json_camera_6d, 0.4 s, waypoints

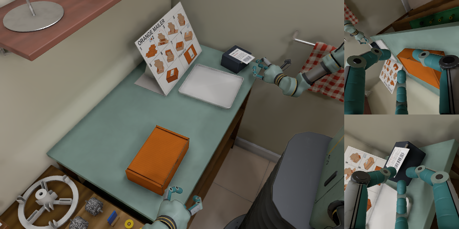R 430 -248 1313, -41 -55 73, 16 74 65, 19, tips 0 -19 145, 15 9 144, -14 8 144. L 41 259 793, 37 -14 92, -28 93 25, 43, tips 0 30 146, 25 -15 146, -26 -15 147. Base. Camera 933, -1 -64 -76
{"right": {"position": [0.430, -0.248, 1.313], "rotation": [0.899, -0.380, 0.218, 0.157, 0.744, 0.650], "gripper": 0.019, "thumb": [0.000, -0.019, 0.145], "index": [0.015, 0.009, 0.144], "middle": [-0.014, 0.008, 0.144]}, "left": {"position": [0.041, 0.259, 0.793], "rotation": [0.885, 0.349, -0.307, -0.279, 0.927, 0.249], "gripper": 0.043, "thumb": [0.000, 0.030, 0.146], "index": [0.025, -0.015, 0.146], "middle": [-0.026, -0.015, 0.147]}, "base": [0.000, 0.000, 0.000]}

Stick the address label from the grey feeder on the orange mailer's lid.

{"right": {"position": [0.406, -0.274, 1.354], "rotation": [0.895, -0.387, 0.223, 0.159, 0.743, 0.650], "gripper": 0.029, "thumb": [0.000, -0.022, 0.147], "index": [0.019, 0.011, 0.146], "middle": [-0.019, 0.012, 0.146]}, "left": {"position": [0.041, 0.259, 0.793], "rotation": [0.885, 0.349, -0.307, -0.279, 0.927, 0.251], "gripper": 0.043, "thumb": [0.000, 0.030, 0.146], "index": [0.025, -0.015, 0.147], "middle": [-0.026, -0.015, 0.147]}, "base": [0.000, 0.000, 0.000]}
